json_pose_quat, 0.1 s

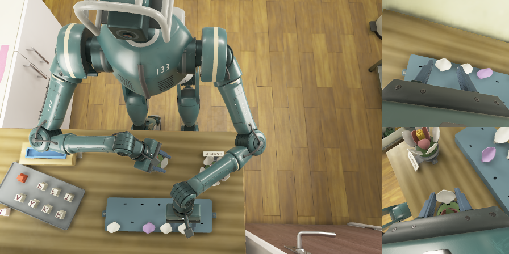R 365 54 81, 18 54 -82, 95 -30 0, 45. L 588 131 82, 52 0 -86, 1 -100 1, 58. Base. Camera 489 152 1087, -26 0 -97, -3 100 0
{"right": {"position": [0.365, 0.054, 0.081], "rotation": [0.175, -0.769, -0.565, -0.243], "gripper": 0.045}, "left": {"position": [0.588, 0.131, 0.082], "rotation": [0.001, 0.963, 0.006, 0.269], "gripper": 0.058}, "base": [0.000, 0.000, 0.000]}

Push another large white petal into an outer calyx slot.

{"right": {"position": [0.365, 0.051, 0.079], "gripper": 0.038}}
